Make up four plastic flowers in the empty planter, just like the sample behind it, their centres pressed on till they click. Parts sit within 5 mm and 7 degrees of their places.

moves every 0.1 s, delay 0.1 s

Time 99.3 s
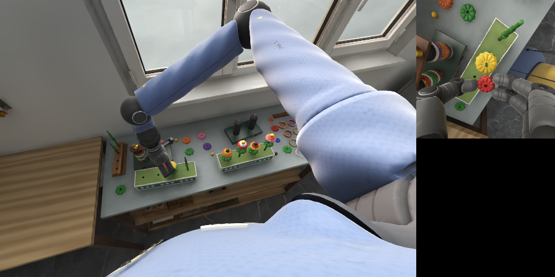C556 R447685338500600500563500423026t500474659i515522660m485523660e532555388 E485555

hold
hold
hold
R506501506e509499501
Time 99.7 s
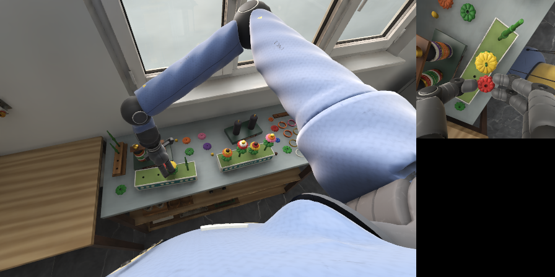C556 R447685338500600500563500423026t500474659i515522660m485523660e532555388 E485555

R513503512e517498502
R516504514
R513504511
R507503506
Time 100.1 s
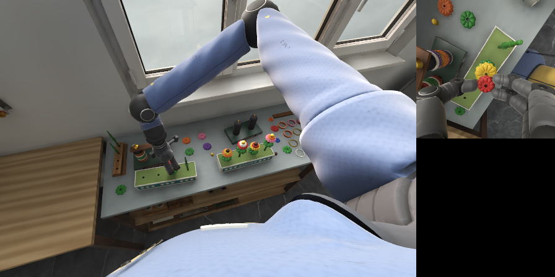C556 R453687343500600500563500423026t500474659i515522660m485523660e539555388 E485555

R502503502
R499503499
R499502498
R499502498
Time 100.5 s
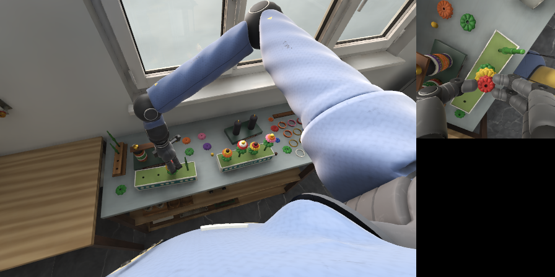C556 R454688344500600500563500423026t500474659i515522660m485523660e540556389 E485555

R500502498
R500502499
hold
hold
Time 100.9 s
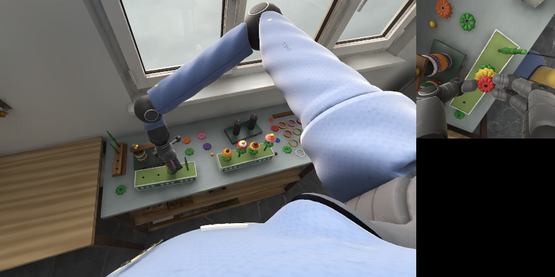C556 R454689344500600500563500423026t500474659i515522660m485523660e540557388 E485555

hold
hold
R499504498
R499509498
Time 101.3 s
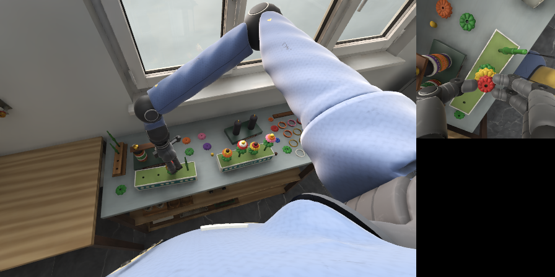C556 R454690344500600500563500423026t500474659i515522660m485523660e540557388 E485555

hold
hold
R499499500
hold
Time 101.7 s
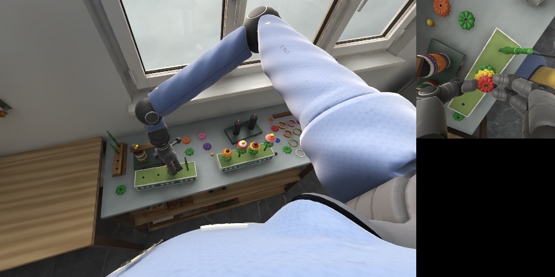C556 R454692344500600500563500423026t500474659i515522660m485523660e540559388 E485555

hold
hold
Rt500501500m500498500
Rt500500501i500499500m500499500
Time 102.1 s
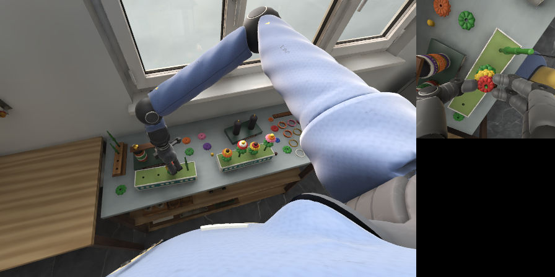C556 R454692344500600500563500423026t500474659i515522660m485523660e540559388 E485555

Rt500498500i500502500m500502500
Rt500497499i500503500m500503500
Rt500496499i500505500m500505500
Ri500506500m500506500
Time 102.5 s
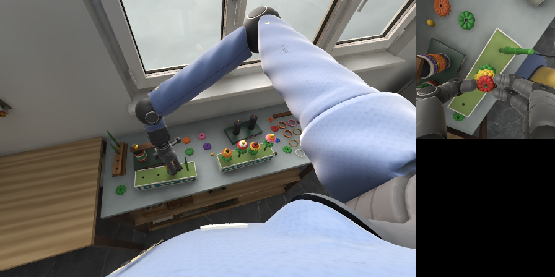C556 R454692344500600500563500423032t500471659i515525660m485525661e540559388 E485555

hold
hold
hold
hold
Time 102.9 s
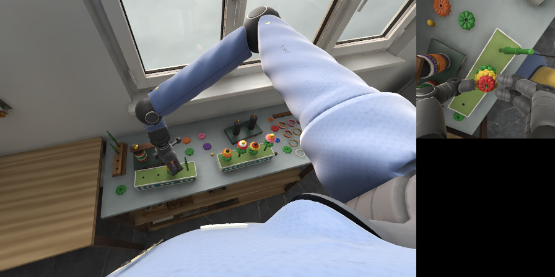C556 R454692344500600500563500423038t500469658i515529660m485530661e540559388 E485555

hold
hold
R500491498
R500482498
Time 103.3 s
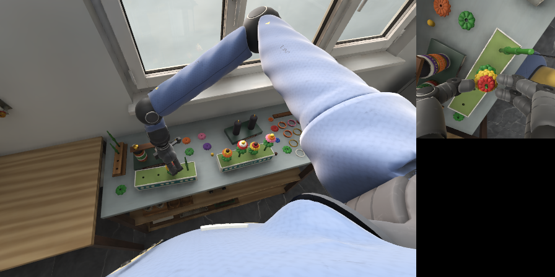C556 R454691344500600500563500423038t500469659i515529660m485530661e540558388 E485555

R499470499
R500463499e505472502
R505462501
R512467502
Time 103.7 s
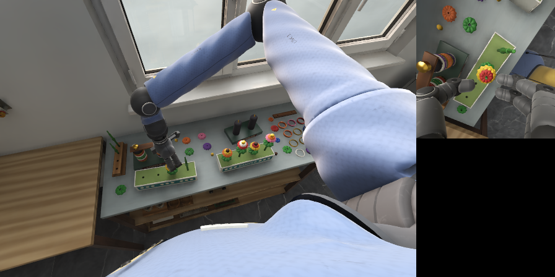C556 R454677344499600500563501423038t500469659i515529660m485530661e542547389 E485555

R525473508500499499500
R538479513500498499500
R548487517500497500500e557486499
R552493518500496500500
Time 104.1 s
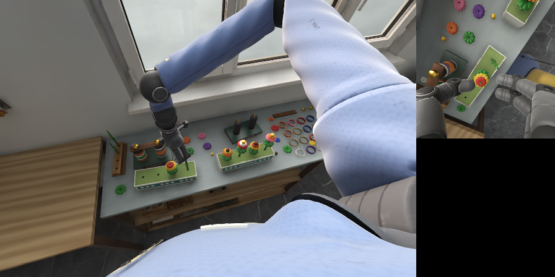C556 R469668349500600500565501424038t500469659i515529660m485530661e559540389 E485555

R552497518500495499500
R553499518500495499500
R552499518500496499500e563497488
R552498518500497500500e564496484
